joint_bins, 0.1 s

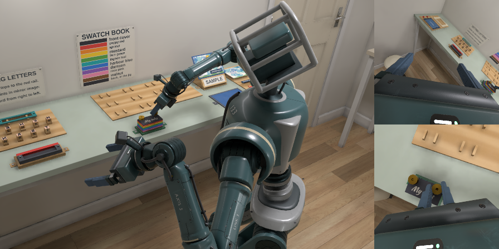R joints 101 54 -113 113 -120 61 71, 524 -237 72, 52 -1 -85, -2 -100 1, 23. L joints -15 62 66 136 77 -86 -149, 367 429 315, 88 0 -48, 9 -98 17, 110. Torso joints 375. Base. Camera -64 1063 934, 26 -80 -54, -93 -36 7

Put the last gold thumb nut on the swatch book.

127 128 128 127 127 127 129 27 128 128 128 128 128 128 128 255 128 128 128 128
